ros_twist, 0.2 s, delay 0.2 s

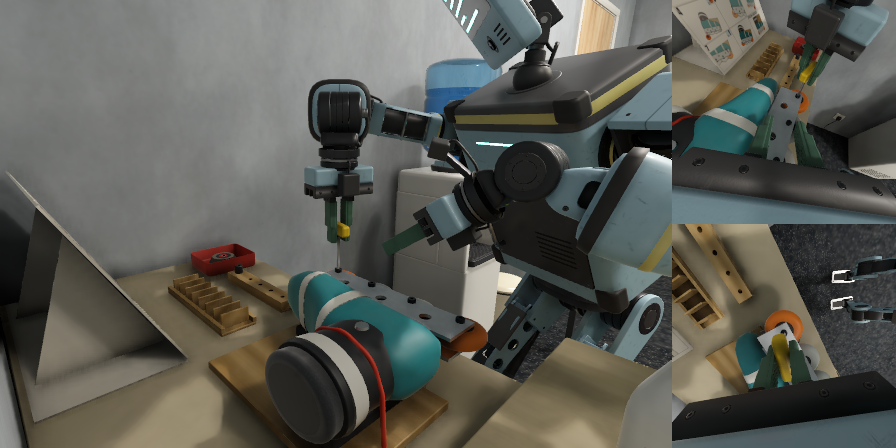R 530 10 164, -1 -1 -100, -99 -12 1, 15. L 486 143 184, 44 -69 -58, -84 -54 1, 30. Base. Camera 770 632 357, -34 -91 -25, -94 35 1

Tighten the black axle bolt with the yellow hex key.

right_twist: {linear: {x: 0.000, y: 0.000, z: 0.012}, angular: {x: 0.00, y: 0.01, z: 1.90}}
right_gripper: {position: 0.000}
left_twist: {linear: {x: 0.000, y: 0.000, z: 0.000}, angular: {x: 0.00, y: 0.00, z: 0.00}}
left_gripper: {position: 0.030}
cmd_vel: {linear: {x: 0.000, y: 0.000}, angular: {z: 0.00}}
